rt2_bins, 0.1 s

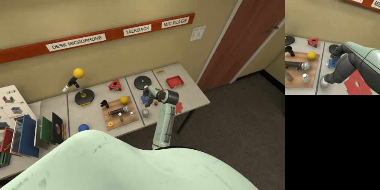R 425 376 177, -28 25 -93, 66 75 1, 72, tips 20 11 149, 31 101 150, 8 102 150, -13 49 79. Base. Head 46 55. Camera 80 52 915, 39 41 -82, 72 -69 0

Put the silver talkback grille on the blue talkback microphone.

0 124 125 118 120 117 147 96 128 128 128 128 128 128 128 128 128 128 128 128 128 128 128 128 128
